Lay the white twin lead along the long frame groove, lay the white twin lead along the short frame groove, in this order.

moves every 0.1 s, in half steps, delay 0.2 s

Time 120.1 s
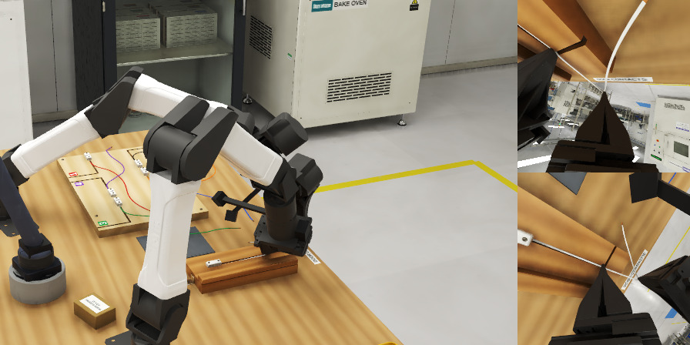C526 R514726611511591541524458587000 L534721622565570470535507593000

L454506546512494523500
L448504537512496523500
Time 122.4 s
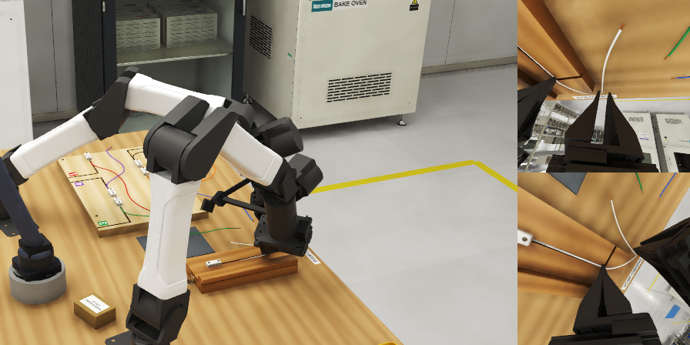C526 R514726611511591541524458587000 L520724628549587497510498599014

L504518492
L504516495
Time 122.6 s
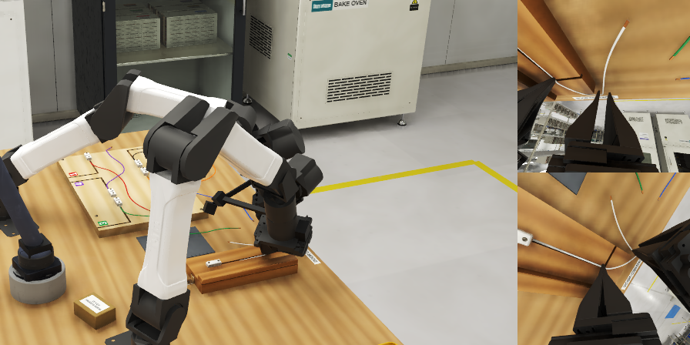C526 R514726611511591541524458587000 L521725627549587497510498599014

L502514499
L500518500
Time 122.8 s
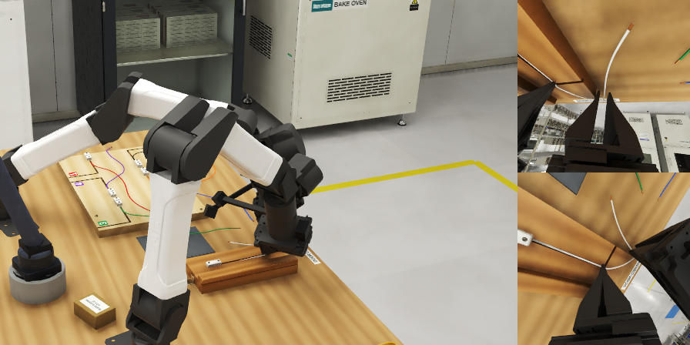C526 R514726611511591541524458587000 L521727626549587497511498599014

L498522497
L495522496
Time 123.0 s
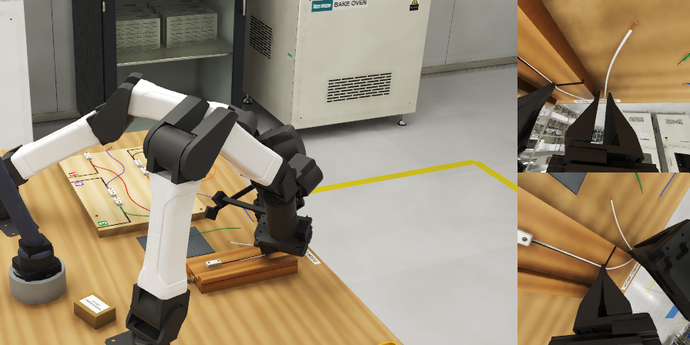C526 R514726611511591541524458587000 L522727627550587497510498599014

L496520498
L497526500
